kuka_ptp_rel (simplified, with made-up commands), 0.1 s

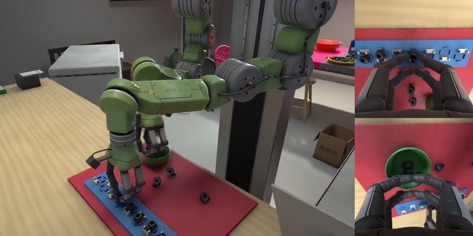R joints -18 -35 62 86 146 124 70, 416 -47 53, 16 22 -96, 2 97 23, 0, tips 18 -8 131, 18 4 130, -18 5 130, -18 -6 130. L joints -20 5 69 22 36 -113 145, 561 28 47, 6 0 -100, -4 -100 0, 14, tips 18 14 146, 18 -16 147, -18 -8 143, -18 8 143. Torso joints 696. Base. Camera 808 474 508, -62 -64 -45, -72 70 0

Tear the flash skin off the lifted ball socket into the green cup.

R: PTP_REL {A1 -0.01, A2 -0.06, A3 0.01, A4 0.06, A5 0.00, A6 -0.01, A7 0.01}
R: SET_thumb({thumb_x 0.0, thumb_y -1.0, thumb_z 0.0})
L: PTP_REL {A1 -0.06, A2 -0.09, A3 -0.42, A4 0.13, A5 -0.30, A6 0.57, A7 -0.23}
L: GRIP(0.0)
